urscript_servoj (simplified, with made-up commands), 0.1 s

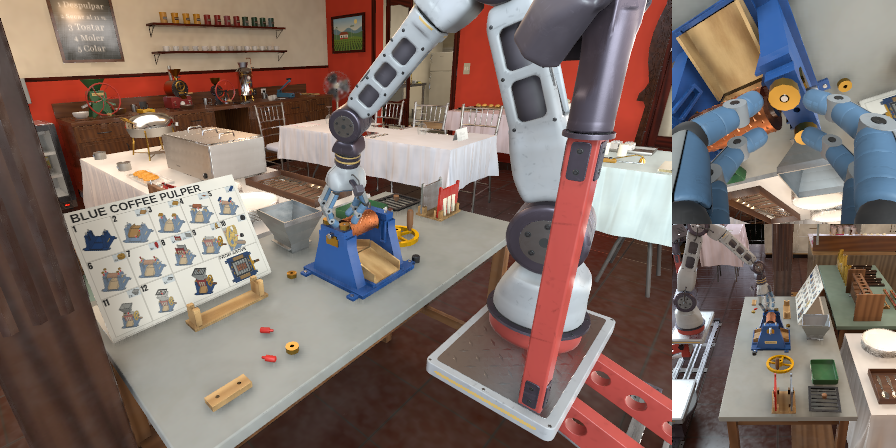R joints -10 12 124 -14 32 -45, 763 46 189, 23 -10 -97, 40 92 0, 32, tips 18 -24 147, 18 24 146, -18 23 146, -18 -24 147. Torso joints 369. Base. Camera 107 699 550, 67 -64 -38, -70 -71 -3
servoj([-0.1685, 0.2052, 2.1725, -0.2504, 0.5639, -0.7939])
rq_move(190)
set_thumb([0.018, -0.024, 0.147])
set_index([0.018, 0.024, 0.146])
set_middle([-0.018, 0.023, 0.146])
set_ring([-0.018, -0.024, 0.147])
set_torso([0.369])
set_base([0.000, 0.000, 0.0000])

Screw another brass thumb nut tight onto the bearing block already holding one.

servoj([-0.1283, 0.1941, 2.1906, -0.0749, 0.5083, -1.3464])
set_thumb([0.019, -0.024, 0.147])
set_index([0.018, 0.024, 0.147])
set_ring([-0.018, -0.023, 0.146])
set_base([0.000, 0.000, 0.0001])
